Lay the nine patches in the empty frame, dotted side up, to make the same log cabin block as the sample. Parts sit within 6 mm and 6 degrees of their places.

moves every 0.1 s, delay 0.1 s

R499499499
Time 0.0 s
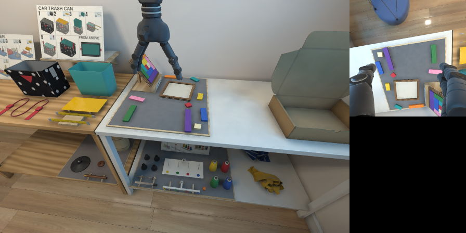C541 R482565390500600500407500536152t500408677i515590678m485590678e566463317

B503503505
B511510518
B522520535
B531529550
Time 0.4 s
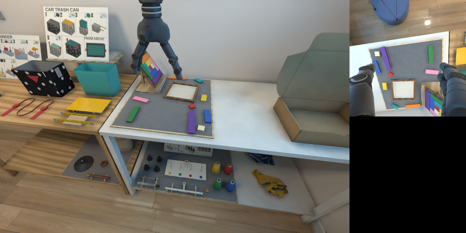C541 R482564390499600501407499536152t500408677i515590678m485590678e567463316

B537535561
B541538567
B541539568
B537536563
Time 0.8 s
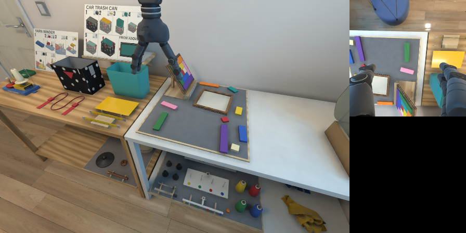C541 R482565390500600500407500536152t500408677i515590678m485590678e565463317

B531530551
B523521536
B512510519
hold
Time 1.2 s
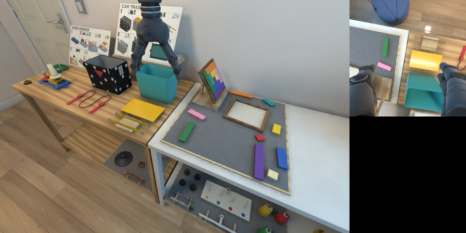C542 R482565389500600500407500536152t500408677i515590678m485590678e568462314

hold
hold
hold
hold
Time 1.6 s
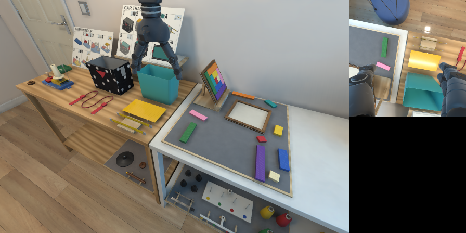C541 R482565390500600500407500536152t500408677i515590678m485590678e566462317

hold
hold
hold
hold
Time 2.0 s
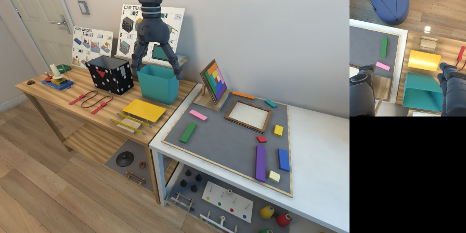C541 R482565390500600500407500536152t500408677i515590678m485590678e566463317

hold
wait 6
R505501496t500502500i500498500m500498500
R511504493t500511500i500489500m500489500
R519507488t500512500i500488500m500488500
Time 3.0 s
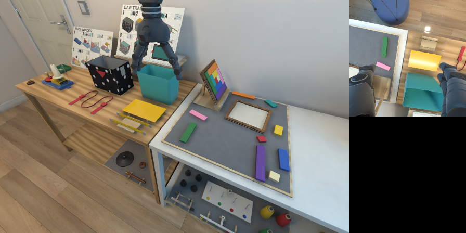C541 R483565389500600500407500536152t500409677i515590678m485590678e567463317

R525510484t500511499i500489499m500489499
R530512481t500508499i500490499m500490499
R532513480t500506500i500489500m500489500e536503494
R534513479500501500500t500506500i500488500m500488500e536503492
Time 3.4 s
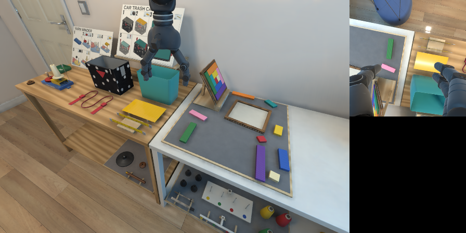C541 R491569384500600500407499536132t500422677i515576678m485576678e580464316

R534513479t500506500i500487500m500487500e537505492
R534513479t500507500i500488500m500488500e537507493
R533513480499501499500t500508500i500488500m500488500e535507492
R533514480t500508500i500488500m500488500e534507491
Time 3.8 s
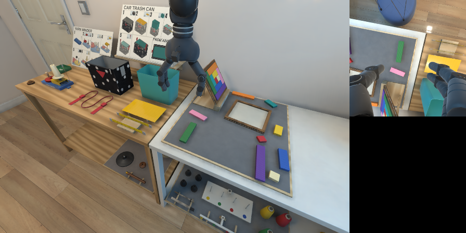C541 R507576375499600501407499536107t500430677i515560678m485560678e596465311

R533514479t500509500i500488497m500488497e534507489
R533513479t500509500i500488492m500488492e535507487
R533513479t500510500i500488487m500488487e534508487
R533513480499501500500t500510500i500488485m500488485e534508486
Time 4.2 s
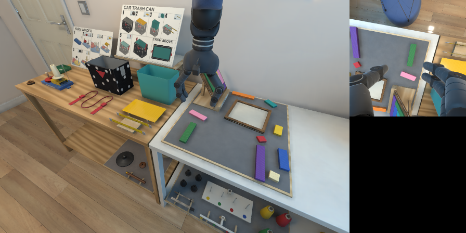C541 R522582366500600501407499537082t500441677i515545675m485545675e610468306

R533514480t500510498i500496492m500496492
R534514479t500512491i500496495m500496495
R534513479500501499500t500512486
R533513479t500512484e530508482
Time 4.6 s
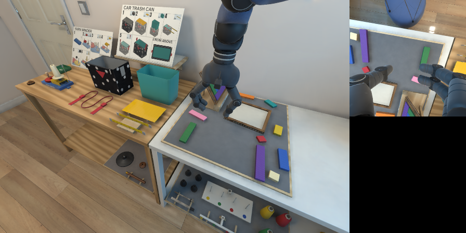C541 R536588358499600500408499538059t500454674i515535662m485535662e625471300

R533513480t500509495i500498498m500498498e529508481
R533513480t500498502i500500499m500500499e530510480
R533513480t500499499e531512479
R534514479t500500499i500498500m500498500e531512478
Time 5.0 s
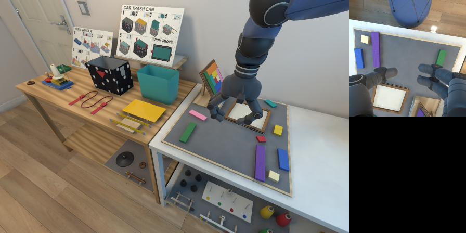C541 R549594350500600500408500539044t500466662i515532660m485532660e637475291

R534513479500501500500t500507498i500494499m500494499e529513477
R533514480t500502497i500500501m500500501e529514477
R532516480t500500497e527515477
R531518481500501499500i500504501m500504501
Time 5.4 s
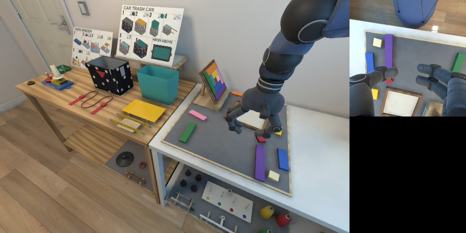C541 R565601341499600501408499540039t500468661i515529659m485529659e650480281

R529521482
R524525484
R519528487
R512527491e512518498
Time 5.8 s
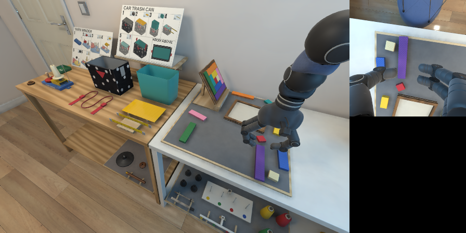C541 R577610333500600501409499541045t500466659i515533660m485533660e660487274

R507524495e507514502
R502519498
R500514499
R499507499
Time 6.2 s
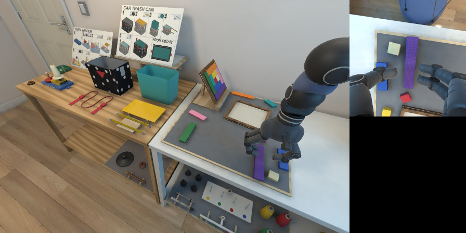C541 R581621331500600500409500541045t500465659i515533660m485533660e663494274

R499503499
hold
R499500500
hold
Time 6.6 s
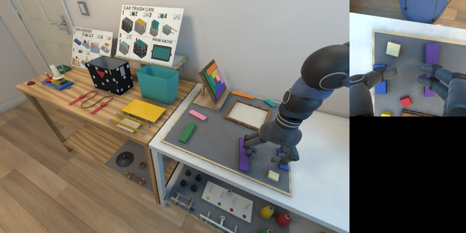C541 R581624331500600500409500541045t500465659i515533660m485533660e664495275

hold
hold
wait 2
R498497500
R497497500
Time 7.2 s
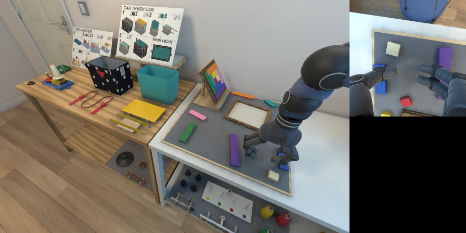C541 R581624331500600500409500541045t500465659i515533660m485533660e664495275

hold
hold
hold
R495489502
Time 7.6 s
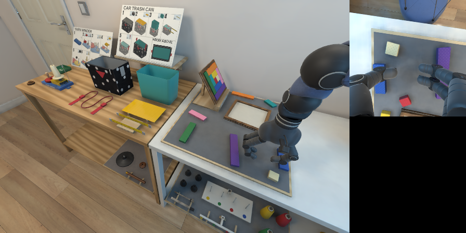C541 R581623331500600500409500541045t500465659i515533660m485533660e663495276

R488481507500498500500
R473482518500495500500e479486520
R459492528499492500500e467489539
R455501530499490500500e465496545
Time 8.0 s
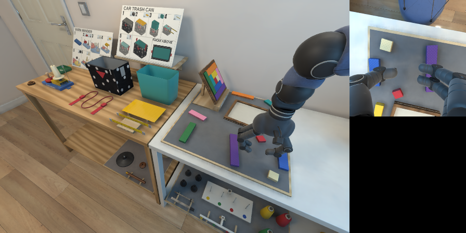C541 R573618337500600501407500536045t500465659i515533660m485533660e659491279

R462507525500490500500e472503538
R478510514501493500500
R490511505
R498508500
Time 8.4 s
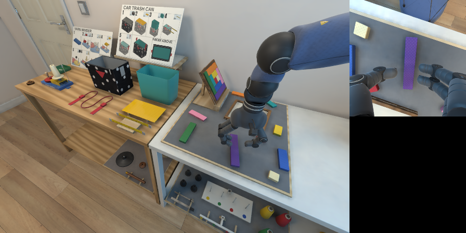C541 R561621345501600500403501525045t500465659i515533660m485533660e646490295

R499504500
R499501500
hold
hold
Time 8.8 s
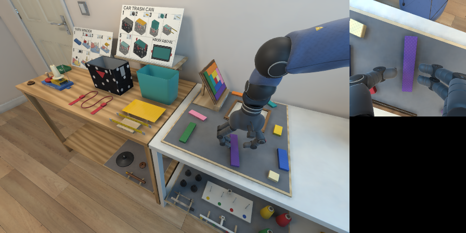C541 R561623346500600500403500525045t500465659i515533660m485533660e646492297

R499499499
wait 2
R498506499t500503500i500495500m500495500
R497512499500501500500
R497512499t500503500i500495500m500495500
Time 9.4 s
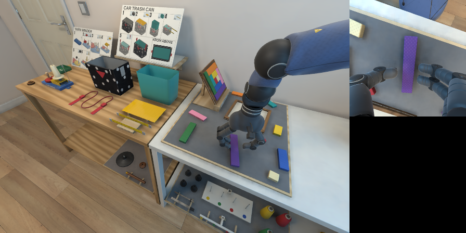C541 R561625345500600500403500525042t500467659i515531660m485531660e646493297

R498505499t500505500i500495500m500495500
R499501499t500505500i500495500m500495500
Ri500495500m500495500
Rt500503500i500495500m500495500
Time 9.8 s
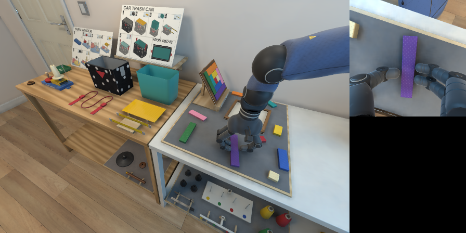C541 R560628345500600500403500526031t500472659i515525660m485525660e646495299

Rt500503500i500495500m500495500
Rt500503500i500495500m500495500
Rt500504500i500495500m500495500
Rt500500499i500499499m500499499
Rt500503498i500498498m500498498
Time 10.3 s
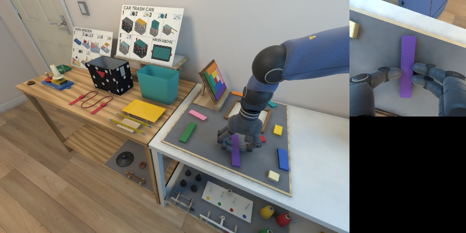C541 R560628345500600500403500526023t500474660i515520661m485520661e646496299

R499497500t500506496i500496497m500496497
R499486501t500507496i500494497m500495497e501492493
R501474506500501500500e500485489
R507468523500503500500t500508496i500493497m500493497e499485490
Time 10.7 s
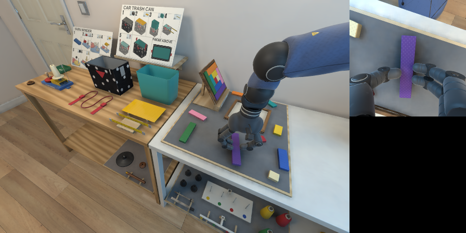C541 R560624346500600500403500526023t500474659i515520660m485520660e646494298

R513471543499506500500e496491498
R517481557498508501500e493499507
R519491562499510501500e490505514
R520497563499510500500e487509520
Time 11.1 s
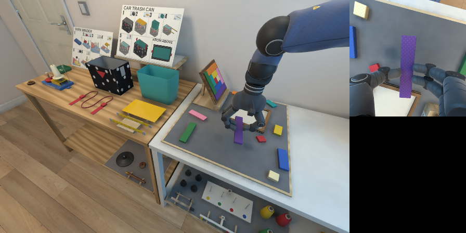C541 R567615364498600498406499535023t500474659i515520660m485520660e644489297

R520498563500510499500e484511523
R519499563500510500500e481512525
R519502561500511500500e479513527
R518506555500510499500e479515527
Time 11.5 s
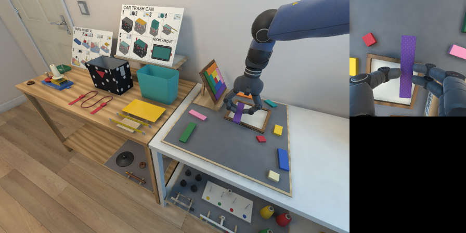C541 R576614391497600496412499548023t500474659i515520660m485520660e637493306

R514509546500508499500e481517525
R509513529501506499500e488516518
R504513514
R500509504501501499500
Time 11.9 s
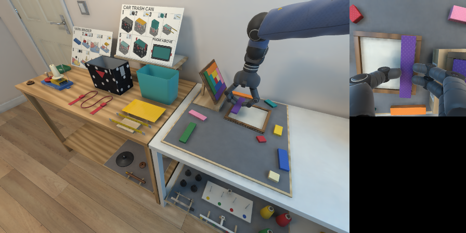C541 R581619407497600495418500557023t500474659i515520660m485520660e629498315

R499502501
hold
R499499499501500500500
hold
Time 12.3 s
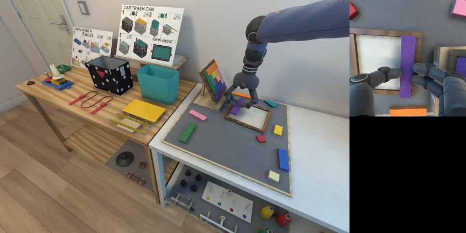C541 R582621408497600496418500558023t500474659i515520660m485520660e629500317

hold
hold
R498502500
R497506499
R497509499
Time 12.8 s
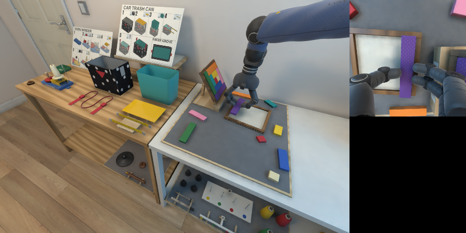C541 R581621408497600496418500558023t500474659i515520660m485520660e629501317

R498509500
R499506501
R499502501501500499500
R499500501503500498500
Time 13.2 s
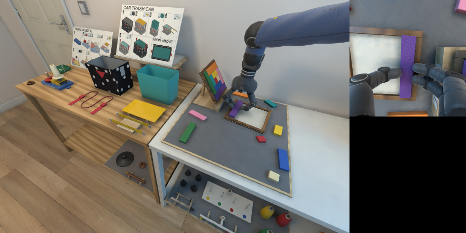C541 R581625408497600496418500558023t500474659i515520660m485520660e629503318

R497499500504500497500
hold
R498499499
hold
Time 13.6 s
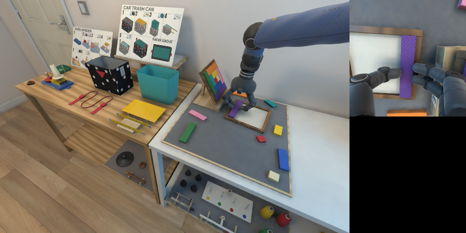C541 R581626408500600500418500558023t500474659i515520660m485520660e630503317

hold
R499499500t500507497i500495499m500495499
Rt500502499i500498500m500498500
Rt500499500i500501500m500501500
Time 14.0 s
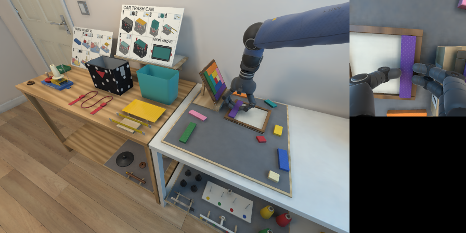C541 R581626408500600500418500558023t500474659i515520660m485520660e630503317

R499497499t500497500i500502499m500502499
R497487498t500496500i500504499m500504499
R492475494t500493500i500509500m500509500e497486495
R477471481500498500500t500495500i500509500m500509500e496482493
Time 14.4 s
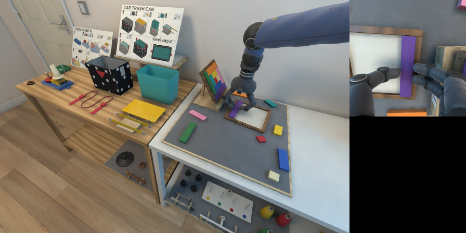C541 R581625408500600500418500558026t500473659i515521660m485521660e630502317

R461476468500496499500t500497500e496483493
R451486461500495499500e495489497
R448493460500495500500e493493501
R446498460499495501500t500501500e491497504
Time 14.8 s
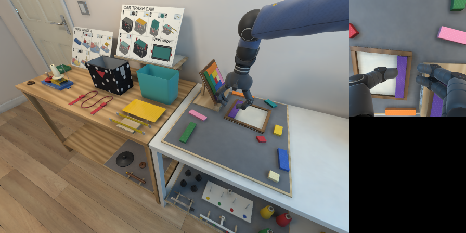C541 R569615400501600501416500555040t500467659i515530660m485530660e628494314

R445500461499496501500e487498508
R442500463499496500500e482499512
R441500466499497500500e477500515
R439501469e473502517
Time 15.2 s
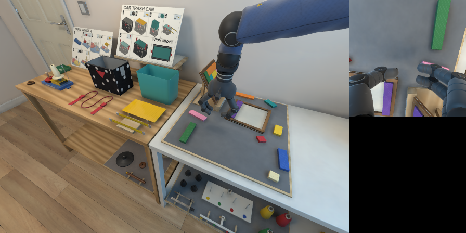C541 R544614382501600501413500549040t500468659i515530660m485530660e623491316

R440504472e470503519
R448513477
R461521483
R478523491
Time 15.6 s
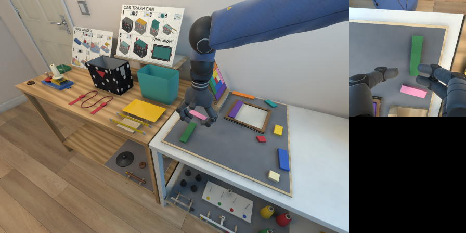C541 R523616372501600501412501548040t500468659i515530660m485530660e610492324

R491519497
R498511499
R499503499
hold
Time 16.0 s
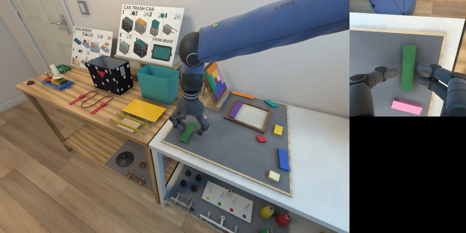C541 R515625368501600500412501548040t500468659i515530660m485530660e606497329

hold
hold
R499504501t500505500i500496500m500496500
R498508503i500495500m500495500
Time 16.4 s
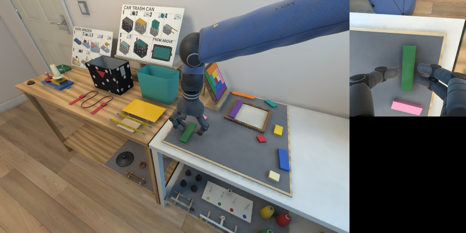C541 R515625368500600500412500548040t500468659i515530660m485530660e607498329

R498508502500500501500t500505500
Rt500503500i500495500m500495500
R500500499t500502500i500495500m500495500
Rt500502500i500495500m500495500
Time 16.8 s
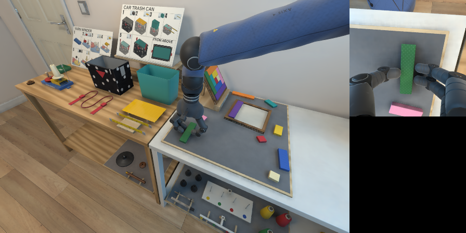C541 R515628369499600500412499548028t500474659i515525660m485525660e607500330

Rt500503500i500495500m500495500
Rt500500499i500495500m500495500
Rt500501499i500499500m500499500
Rt500502498i500499499m500499499
hold
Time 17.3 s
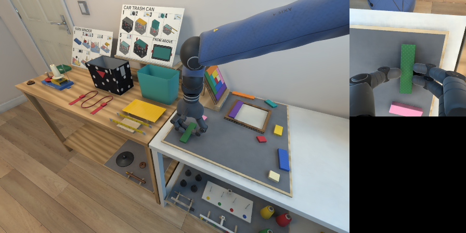C541 R515628369499600500412499548024t500474659i515520660m485520660e607500330

Rt500505498i500498499m500498499
Ri500497499m500497499
hold
Rt500505498i500496499m500496499
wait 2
R501486500500499499500t500507497i500495498m500495498e499489495
R506472502500497499500e504480489
R525465508500492500500e518477480
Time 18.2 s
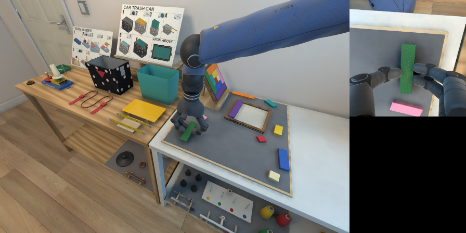C541 R515625369500600500411500547023t500475659i515521660m485521660e607498329

R546471515500486500500t500508496i500493497m500493497e530481474
R561481520500478500500e535487473
R564491521500473499500e532491476
R564497522499470499500e527492478
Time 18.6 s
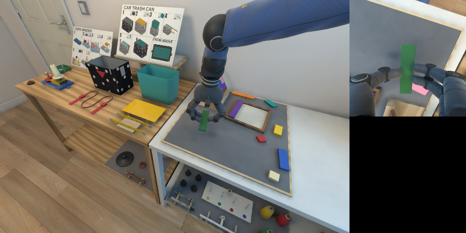C541 R535615376499600500403499523023t500475659i515521660m485521660e617490319

R564499523500469499500
R564499524500469499500
R564498525500469498500e515495486
R563498528500469498500e509494489
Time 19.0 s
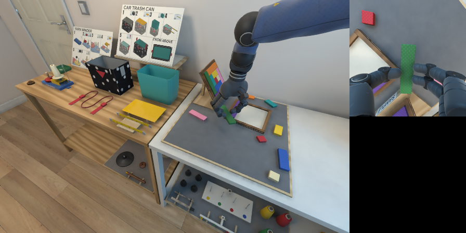C541 R563615385500600499402500479023t500475659i515521660m485521660e628487309

R561499530500469499500e505496493
R561500532500469499500e502498497
R559500533501470499500e500502502
R553503531501473498500e507517506
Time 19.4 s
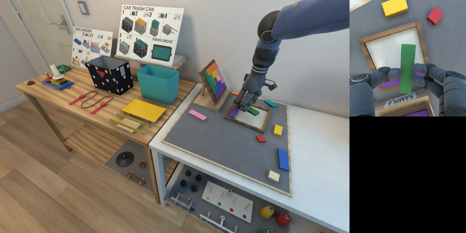C541 R589615398500600499421500438023t500475659i515521660m485521660e631485306

R545507526501478498500e515532510
R530512517500486499500e517536510
R514514509501493499500e513531509
R503510503501497499500e507520506
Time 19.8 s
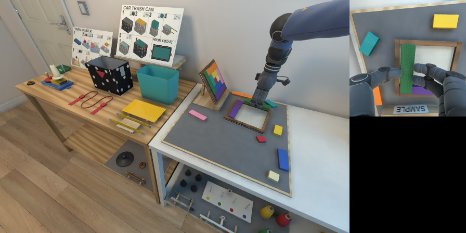C541 R606619407501600499441500419023t500475659i515521660m485521660e636494308

Re501509504
hold
hold
hold
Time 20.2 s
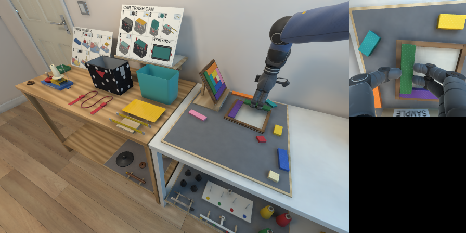C541 R607621408502600500442501418023t500475659i515521660m485521660e638498309

R496503501500500499500
R494506502499500499500
R495507501
R499506501
